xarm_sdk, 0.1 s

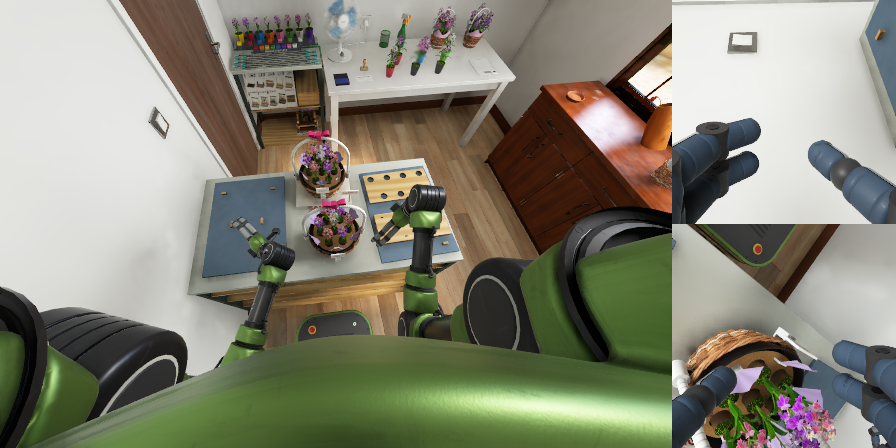R 388 -203 243, -21 55 -81, -65 54 54, 60, tips 0 -39 146, 12 38 146, -12 38 147. L 484 286 252, 75 67 -4, -11 6 -99, 30, tips 0 24 146, 12 -23 147, -12 -23 147. Base. Camera 94 -8 963, 45 -6 -89, -13 -99 0
right.set_servo_cartesian([387.6, -203.2, 242.7, 146.3, 14.1, -138.8])
right.set_gripper_position(402)
right.move_thumb(0.0, -38.8, 145.8)
right.move_index(11.5, 38.1, 146.2)
right.move_middle(-11.5, 37.7, 146.8)
left.set_servo_cartesian([483.5, 286.1, 251.5, -92.2, 6.7, -48.5])
left.set_gripper_position(200)
left.move_thumb(0.0, 23.9, 145.6)
left.move_index(11.5, -23.0, 146.8)
left.move_middle(-11.5, -22.7, 146.5)
base.move(0.0, 0.0, 0.0)

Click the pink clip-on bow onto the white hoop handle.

right.set_servo_cartesian([394.5, -226.2, 282.0, 157.5, 11.2, -123.8])
right.set_gripper_position(406)
right.move_thumb(0.0, -38.5, 145.8)
right.move_index(11.5, 38.4, 146.2)
right.move_middle(-11.5, 37.4, 146.9)
left.set_servo_cartesian([483.7, 286.1, 251.4, -92.3, 6.6, -48.5])
left.set_gripper_position(199)
left.move_thumb(0.0, 24.0, 145.5)
left.move_index(11.5, -23.3, 147.1)
left.move_middle(-11.5, -23.1, 146.6)
base.move(-0.1, 0.0, 0.0)
